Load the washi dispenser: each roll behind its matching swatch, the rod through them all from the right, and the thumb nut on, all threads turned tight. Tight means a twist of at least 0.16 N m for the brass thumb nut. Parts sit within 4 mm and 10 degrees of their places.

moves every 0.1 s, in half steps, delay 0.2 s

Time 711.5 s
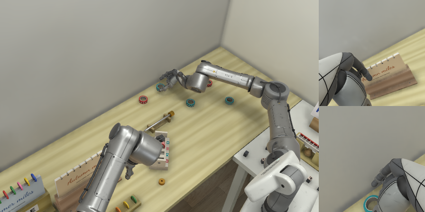C546 R522819592424564505508502600044t512509634i516592636m507547580r489543571e639774532 L483760424500600500583500444043t512490634i516408635m506453580r489456572e469730333

R501522498t501507500i500493499
R501516496t502510500i500490499
R501508496t502510500i500489500
Rt501508500i500489500
Rt501507500i500491500
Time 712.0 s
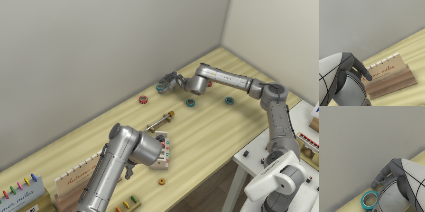C546 R523824592424564505508502600031t513517634i516583635m507547580r489543571e639777532 L483760424500600500583500444043t512490634i516408635m506453580r489456572e469730333

Rt501503500i500499500
Rt500502499i501495499r500500499
Rt500508498i501488497m500500497r500500497
Rt501513497i502483496
Rt501515497m500500497r500500497
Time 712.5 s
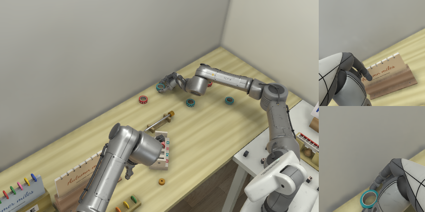C546 R523824592424564505508502600023t514522634i517576635m507547579r489543570e639777532 L483760424500600500583500444043t512490634i516408635m506453580r489456572e469730333

R500494497t501517497i502484497m500500497r500500497
R500480497t501517497m500500497r500500497
R501462490501498498500t501517497i501484496m500500497r500500497
R499440467508490491500t501517497m500500497r500501497
R498424442517478480500t501517497m500500497r500501497
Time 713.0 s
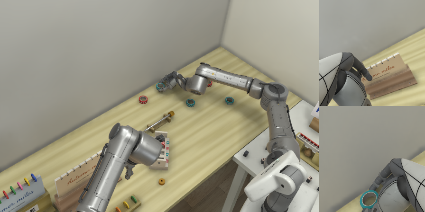C546 R522820592424565505508502600022t514522634i517575636m507548574r489543565e639775532 L483760425500600500583500444043t512490634i516408635m506453580r489456572e469730333

R496426417525466471500t501517497m500500497r500501497
R494442401532456464500t501517497m500500497
R492454394534452461500t501517497m500500497r500501498
R492460391534452461500t501517496m500501498
R491466389534452461500t501517496r500502499
